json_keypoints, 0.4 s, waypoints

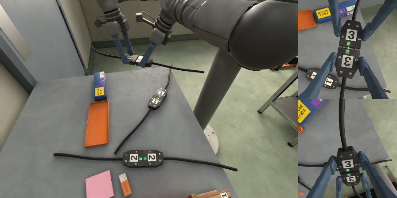R 545 -56 164, -21 11 -97, -50 -86 1, 53. L 477 -16 162, 38 -23 -90, -50 -87 1, 54. Camera 612 532 507, -19 -65 -74, -96 27 1
{"right": {"points": [570.9, -69.3, 280.4, 563.9, -24.0, 163.6, 527.1, -87.4, 164.2]}, "left": {"points": [431.8, 11.6, 270.2, 458.4, -47.5, 162.6, 495.4, 16.3, 162.0]}}

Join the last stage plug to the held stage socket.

{"right": {"points": [559.1, -58.7, 279.2, 544.2, -16.6, 163.3, 512.8, -72.0, 164.8]}, "left": {"points": [437.8, 7.8, 271.0, 470.3, -48.8, 165.3, 502.9, 6.5, 165.2]}}
